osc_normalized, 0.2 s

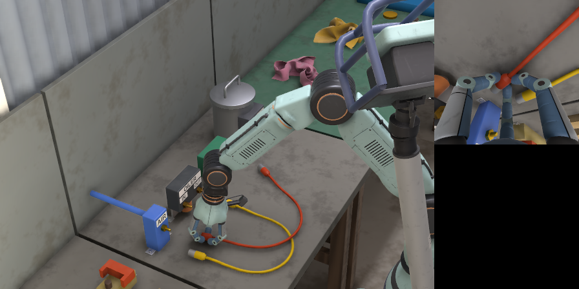R 495 195 22, 17 3 -99, -38 92 -3, 17, tips 0 -20 146, 12 9 144, -12 8 145. Base. Camera -289 1318 1347, 44 -67 -60, -86 -51 -5

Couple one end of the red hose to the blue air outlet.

[0.003, 0.048, 0.124, 0.000, 0.000, -0.069, 0.98, 0.000, 0.000, 0.000, 0.000, 0.000, 0.000, 0.000, 0.000, 0.000, 0.000, 0.000, 0.000]
